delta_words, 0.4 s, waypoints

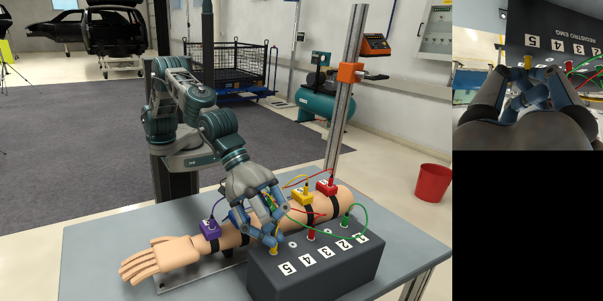R 104 385 431, 47 69 -55, 86 -51 9, 0, tips 0 -13 158, 14 0 158, 0 -13 129, 24 0 98. Base. Camera 552, 0 42 91, 100 -1 0

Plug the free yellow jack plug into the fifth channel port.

R down 25 away 1 tipaway 1 tipleft 1t500509498i487500494m500495497r500500501 B500500500
